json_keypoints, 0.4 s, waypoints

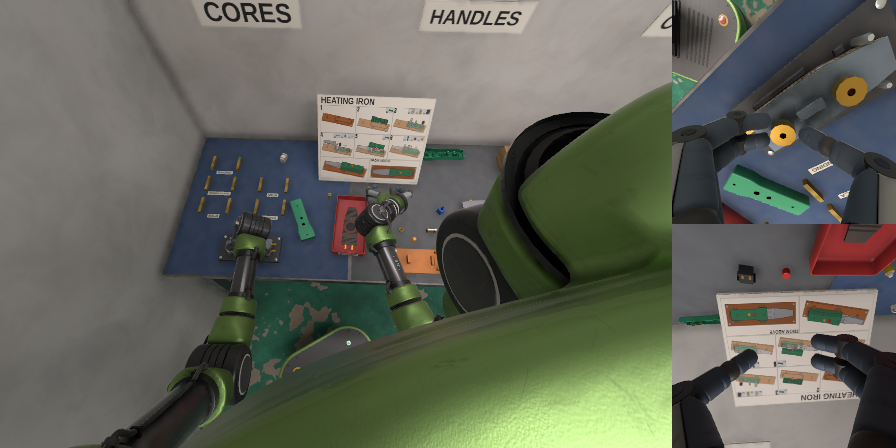R 476 -430 150, 72 -39 -57, 46 89 -3, 53, tips 0 -36 133, 12 35 134, -12 35 134. L 539 22 47, -3 -1 -100, 96 29 -3, 27, tips 0 23 130, 12 -21 130, -12 -21 130. Base. Head -28 63. Camera 88 -31 945, 39 -21 -89, -48 -88 0
{"right": {"points": [389.3, -383.6, 218.9, 459.5, -462.7, 151.4, 492.9, -397.4, 149.4], "thumb": [0.0, -35.7, 132.9], "index": [11.5, 34.7, 133.8], "middle": [-11.5, 34.8, 133.9]}, "left": {"points": [542.3, 22.7, 167.0, 561.6, 28.5, 46.4, 516.8, 14.7, 47.7], "thumb": [0.0, 23.3, 129.8], "index": [11.5, -20.5, 130.4], "middle": [-11.5, -20.9, 130.5]}, "base": [0.0, 0.0, 0.000], "head": [-0.497, 1.104]}

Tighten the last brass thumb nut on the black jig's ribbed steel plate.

{"right": {"points": [389.6, -383.9, 218.6, 459.8, -463.1, 151.0, 493.2, -397.7, 149.1], "thumb": [0.0, -36.3, 132.7], "index": [11.5, 34.2, 133.6], "middle": [-11.5, 35.0, 133.1]}, "left": {"points": [541.0, 23.1, 167.7, 547.6, 44.3, 47.3, 532.5, -1.6, 48.2], "thumb": [0.0, 23.3, 129.7], "index": [11.5, -21.4, 130.3], "middle": [-11.5, -21.5, 130.4]}, "base": [0.1, 0.0, 0.000]}
